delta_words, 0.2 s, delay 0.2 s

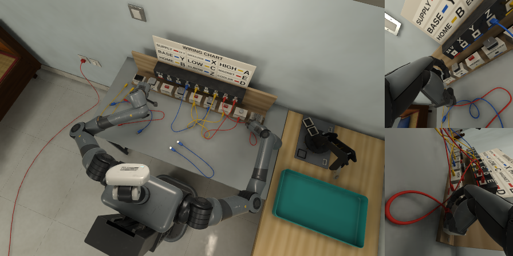R 374 1277 476, 20 80 57, -85 -16 51, 1, tips 16 33 108, 25 55 110, 6 45 63, -14 43 56. L -270 1102 596, -19 98 9, -14 7 -99, 16, tips 17 -24 108, 26 -69 109, 6 -44 74, -13 -40 66. Base. Camera 2108, 0 94 34, 100 0 0

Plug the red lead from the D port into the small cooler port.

R right 3 up 2 away 6 tipaway 6 tipright 3 close 1t502511495i499490493m500500500r500499501 L right 0 close 1t500500500i500500500m500500500r500500500 B500500500
